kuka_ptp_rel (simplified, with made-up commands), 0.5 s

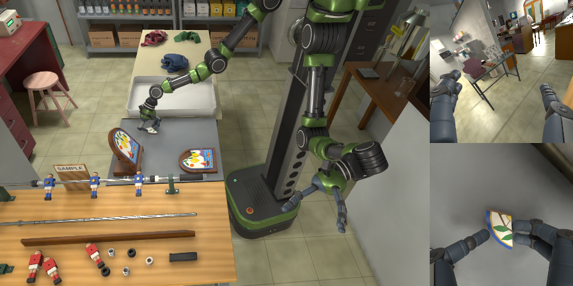R joints 2 32 42 28 -40 136, 691 -205 14, 0 0 -100, -89 -45 1, 33, tips 0 -26 129, 12 25 130, -12 25 131. L joints 78 20 110 66 -99 27, 387 738 458, 79 58 -18, 47 -77 -42, 126, tips 0 75 145, 12 -74 147, -12 -74 147. Torso joints 750. Base. Camera 769 1011 1082, -26 -67 -70, -95 32 4

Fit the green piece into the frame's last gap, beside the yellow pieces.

R: PTP_REL {A1 -0.02, A2 0.59, A3 -1.77, A4 0.67, A5 1.04, A6 -0.86}
R: GRIP(30.9)
R: SET_thumb({thumb_x 0.0, thumb_y 2.8, thumb_z -0.3})
R: SET_index({index_x 0.0, index_y -2.5, index_z 0.0})
R: SET_middle({middle_x 0.0, middle_y -2.5, middle_z 0.0})
